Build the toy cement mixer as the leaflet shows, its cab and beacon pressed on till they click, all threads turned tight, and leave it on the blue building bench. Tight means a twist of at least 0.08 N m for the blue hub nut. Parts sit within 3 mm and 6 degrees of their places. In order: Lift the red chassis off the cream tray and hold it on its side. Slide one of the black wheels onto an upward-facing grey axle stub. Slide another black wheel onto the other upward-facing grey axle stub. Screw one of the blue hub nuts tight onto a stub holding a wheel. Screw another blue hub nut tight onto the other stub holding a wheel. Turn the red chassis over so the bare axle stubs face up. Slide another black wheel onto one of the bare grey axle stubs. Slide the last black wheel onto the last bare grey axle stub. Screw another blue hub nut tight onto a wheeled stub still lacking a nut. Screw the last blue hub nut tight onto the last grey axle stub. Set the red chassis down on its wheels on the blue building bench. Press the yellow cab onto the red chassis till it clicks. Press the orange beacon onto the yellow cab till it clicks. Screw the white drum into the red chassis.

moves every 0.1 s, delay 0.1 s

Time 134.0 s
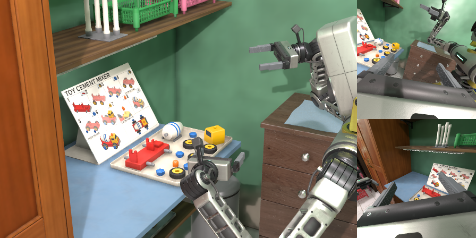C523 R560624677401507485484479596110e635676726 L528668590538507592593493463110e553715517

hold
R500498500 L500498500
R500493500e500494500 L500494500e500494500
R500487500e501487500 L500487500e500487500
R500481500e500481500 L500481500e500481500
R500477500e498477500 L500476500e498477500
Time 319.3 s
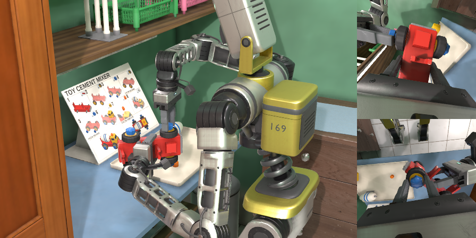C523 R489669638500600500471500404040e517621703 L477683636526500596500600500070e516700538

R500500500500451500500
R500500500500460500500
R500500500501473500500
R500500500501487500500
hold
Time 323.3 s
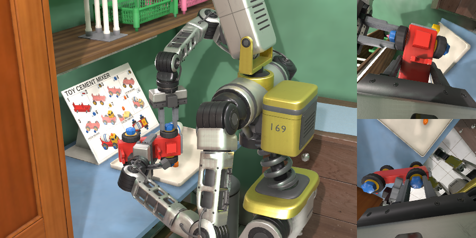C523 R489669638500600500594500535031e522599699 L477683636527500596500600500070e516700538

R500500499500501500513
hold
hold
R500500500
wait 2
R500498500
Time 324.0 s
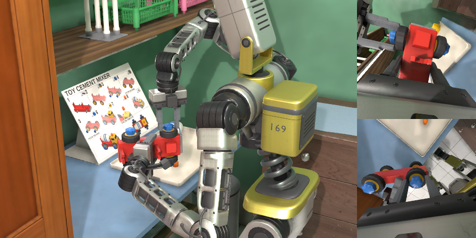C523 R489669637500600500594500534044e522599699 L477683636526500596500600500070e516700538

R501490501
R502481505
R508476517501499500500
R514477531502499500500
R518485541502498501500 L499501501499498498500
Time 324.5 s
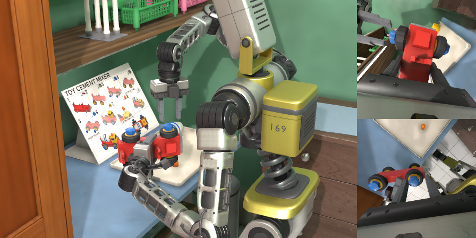C523 R491661642500600501594500534044e526596702 L477683635526500596500600500070e516700538

R520497546502498501530 L496503501497496495500
R521509548503498501500 L494506501494494492500
R521516547503498501500 L492508502492493490500
R521521545503498500500 L491510502491491489500
R520523544503498500500 L490510502491491488500
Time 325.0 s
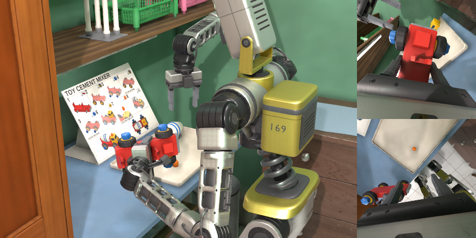C523 R502663667497600505593501538074e544598720 L474687636518507598514599490070e517700536

R519524544503498501500 L490510502491491488500
R519524544502497501500 L490510501491490488500
R520524544502498501500e543520518 L491510501491490488500
R520524544503498501500e544519514 L491510501491490488500
R519523544503498501500 L491511501491491488500
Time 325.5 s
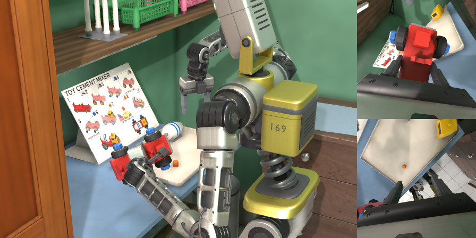C523 R512676690495600509591500541074e565610732 L469692637503522597538590478070e516698534

R519523544503498501500 L491511501491491488500
R519524544503498501500 L491510501491490488500
R520525544503498501500 L492510501491490488500
R519526543503498501500 L492511500491491487500
R518528542503498501500 L492512500490491487500
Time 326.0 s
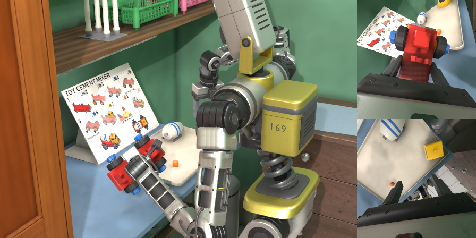C523 R523689714493599513589500545074e590622735 L464699638493539592561574473070e514699536

R517531540503498501500 L493512500490490488500
R516533538502498501500 L494511500491490488500e497506515
R514532532502498501500 L494511499491491488500e496505516
R511530525503499501500 L494512499491491488500
R506524514502499501500 L494512499491491488500
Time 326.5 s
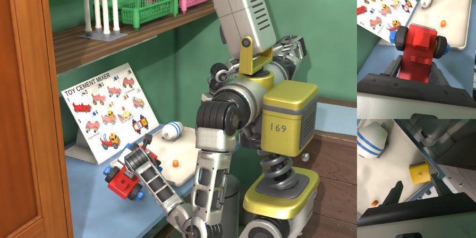C523 R531706733491598517587500549074e604631732 L460705638489557581581553474070e512702543

R502517505 L495512500491490488500
R500509500 L495511500490490488500
L496511499490491488500
L496511498491491488500
L497512498491491488500
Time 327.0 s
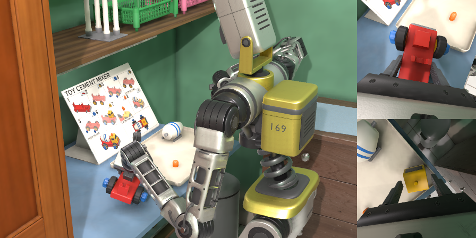C523 R532713735490598518587500549074e604632732 L458712637491573567594528482070e507703551

L499512499491491488500
R500500500 L501512499491491488500e495502517
L501511498492492489500e496501515
L500509498493493491500e491498507
L501506498495495494500e489497499
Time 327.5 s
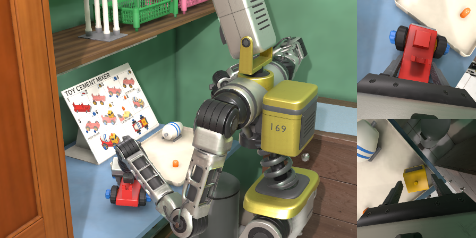C523 R532712735490598518587500549074e604632732 L457719637498584554600505495070e503703559

L501503499497497496500e491497497
L501502499
L500502500
L500503500
L500503500
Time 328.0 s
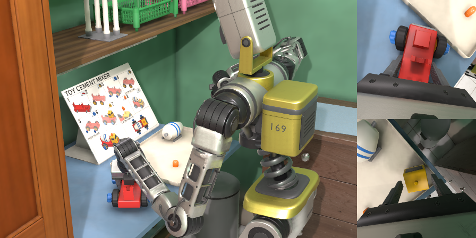C523 R532712735490598518587500549074e604632732 L458721636500587550600500499070e500702558

L500502500
L500501499
hold
L500501500
hold
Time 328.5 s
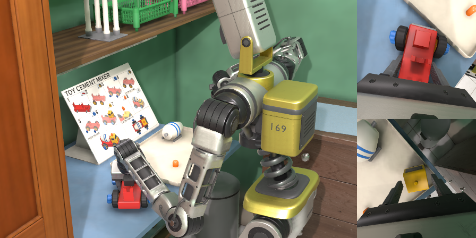C523 R532713735490598518587500549074e604632732 L458722636500587550600500499070e500702558

hold
R499505500
R499511500501500501500
R499515500
R499515500
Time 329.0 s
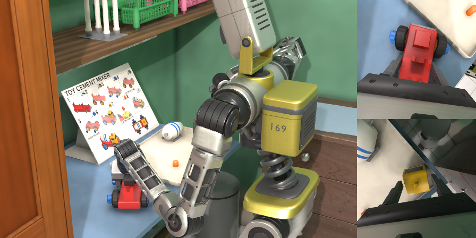C523 R532716735490598519587500549074e603632732 L458722636500587550600500499070e500702558

R500512500e496504500
R500508500e499505499
hold
hold
hold
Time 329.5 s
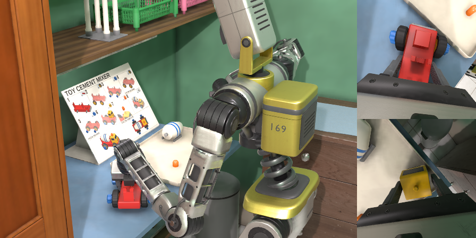C523 R532720735489598519587500549074e601634733 L458722636500587550600500499070e500702558

R500500500500500500460
R500500500500500500460
R500500500500500500460
R500500500500500500490
R500500500500500500490
R500500500500500500490
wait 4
R500490500
